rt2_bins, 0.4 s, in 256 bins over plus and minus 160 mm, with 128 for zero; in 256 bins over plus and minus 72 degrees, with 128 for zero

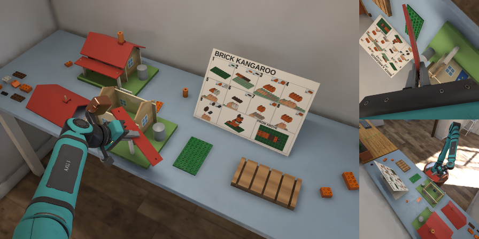R 491 215 167, 78 -21 -59, -46 46 -76, 5. Base. Camera 51 -311 977, 54 41 -74, 60 -80 0

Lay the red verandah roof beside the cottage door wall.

0 121 199 127 93 94 146 255 128 128 128
